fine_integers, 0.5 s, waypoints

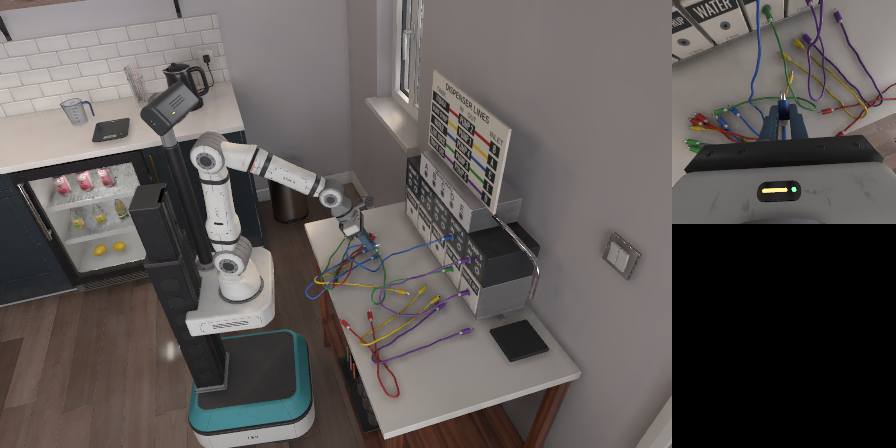R 517 -103 982, 48 -13 -87, -16 -98 6, 15. Base. Camera 333 -1244 1997, 6 78 -63, 99 -12 -6
51707,-10302,98221,29327,-2169,7707,1466,0,0,0

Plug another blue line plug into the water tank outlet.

67105,-2415,89407,28689,2788,8135,0,-13,0,-1
